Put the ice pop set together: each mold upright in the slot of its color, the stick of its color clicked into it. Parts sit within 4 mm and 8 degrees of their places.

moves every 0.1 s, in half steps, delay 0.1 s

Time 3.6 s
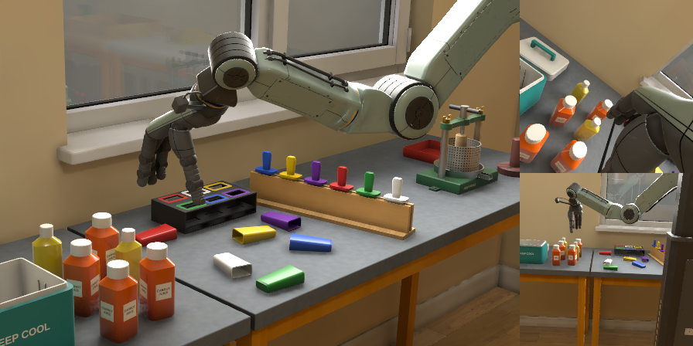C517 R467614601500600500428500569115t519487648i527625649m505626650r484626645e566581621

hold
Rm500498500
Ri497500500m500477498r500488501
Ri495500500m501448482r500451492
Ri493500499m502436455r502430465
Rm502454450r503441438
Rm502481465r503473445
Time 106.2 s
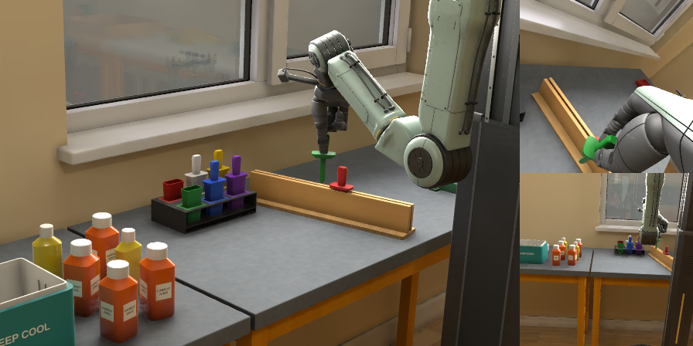C517 R535626725501600500513500599000t519542648i522568650m508553577r487550569e585607637

R400492486500464502500m500501498r500501498
R400492486498462502500
R402494486498464502500
R402494486500464502500
R400496486500464502500
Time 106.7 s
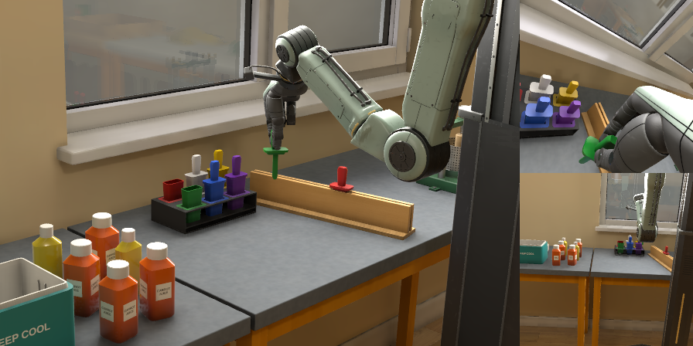C517 R508624722502600500478500598000t519543648i522568650m508554576r487551567e576606643

R400496486498464502500
R400496486498464502500
R400496486500464504500
R402500486500464504500
R404502486500464502500
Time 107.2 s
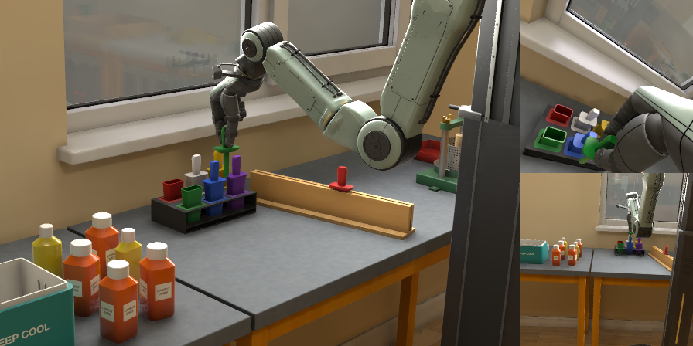C517 R481623718501600500447501585000t519543648i522568650m508554576r487551567e563602650

R421508489500470502500
R443518493498478502500
R468518497498488502500
Rt503511497
R500502500
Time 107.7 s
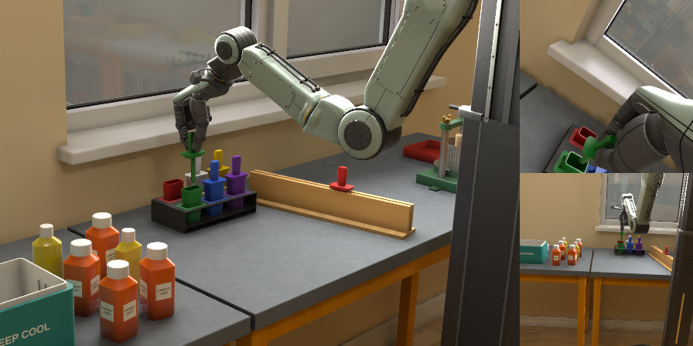C517 R467626716501600499433501574000t519543648i522568650m508554576r487551567e557600653

R502502500500500502500
R500500500
R500510498502502502500
R500528496506502503500
R499544494506502503500
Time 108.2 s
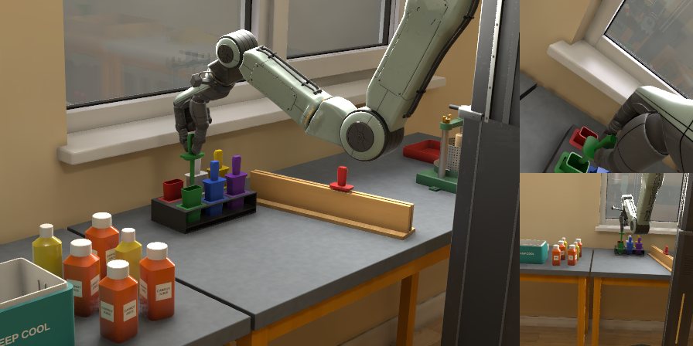C517 R467629716499600502433498575000t520543648i522568650m508554576r487551567e559601651

R500550496
R500548500
R500544500
R500538500
R502536498
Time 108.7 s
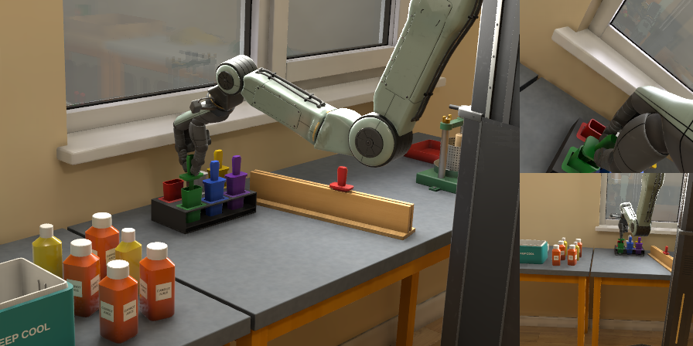C517 R467641716498600503434497575000t520543648i522568650m508554576r487551567e562602649

R502536498
R500534500
R500534500
R502534500
R504532498t501511497
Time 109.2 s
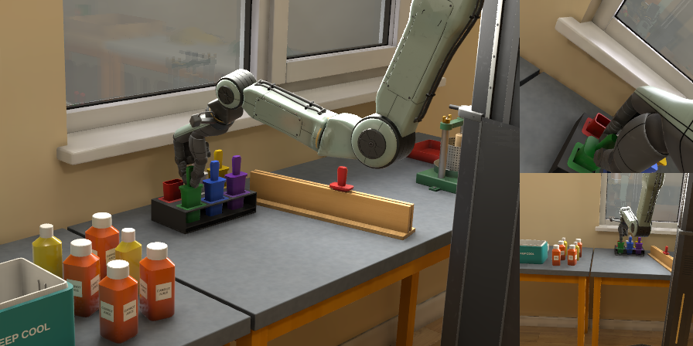C517 R467646716497600504434495575000t520541648i522567649m508554576r487551567e563602649

R504532496
hold
hold
R504524498t501508498i501493498
R504518498t500503499i500498499
